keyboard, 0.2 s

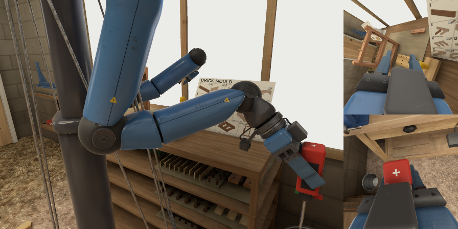R 299 277 418, 61 70 -38, -52 -1 -85, 46. L 45 159 1128, -26 48 84, 62 75 -23, 50. Base. Camera 455, -1 30 95, 100 3 0

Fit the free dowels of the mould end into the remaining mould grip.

R> x10 L> a40 f7 w34 i2 q5 j6
